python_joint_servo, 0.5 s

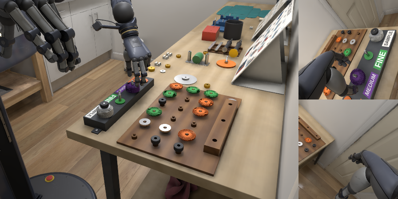R joints 97 70 -60 126 -97 97 -126, 439 -278 332, 0 0 -100, 100 0 0, 96, tips 15 -12 123, 21 106 124, 4 106 125, -13 107 122, -28 104 102. L joints 88 65 -102 129 64 -45 26, 435 166 83, 0 0 -100, -69 72 0, 64, tips 15 -7 125, 24 -86 126, 6 -86 126, -10 -41 60, -22 -40 55. Torso joints 710. Base. Camera 703 -587 472, -24 83 -51, 96 27 -1
right.servo_j([1.700, 1.215, -1.048, 2.203, -1.691, 1.700, -2.207])
right.gripper.move(0.096)
right.move_thumb(0.015, -0.012, 0.123)
right.move_index(0.021, 0.106, 0.124)
right.move_middle(0.004, 0.106, 0.125)
right.move_ring(-0.013, 0.107, 0.122)
right.move_little(-0.028, 0.104, 0.102)
left.servo_j([1.528, 1.142, -1.787, 2.248, 1.125, -0.786, 0.452])
left.gripper.move(0.064)
left.move_thumb(0.015, -0.007, 0.125)
left.move_index(0.024, -0.086, 0.126)
left.move_middle(0.006, -0.086, 0.126)
left.move_ring(-0.010, -0.041, 0.060)
left.move_little(-0.022, -0.040, 0.055)
torso.move(0.710)
base.move(0.000, 0.000, 0.000)

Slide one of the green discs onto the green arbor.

right.servo_j([1.698, 1.217, -1.049, 2.207, -1.693, 1.697, -2.205])
left.servo_j([1.568, 1.024, -1.769, 1.894, 1.441, -0.741, 0.105])
left.move_index(0.024, -0.087, 0.126)
left.move_middle(0.006, -0.087, 0.126)
left.move_ring(-0.010, -0.041, 0.064)
left.move_little(-0.021, -0.039, 0.059)
torso.move(0.711)
base.move(0.000, 0.000, -0.001)
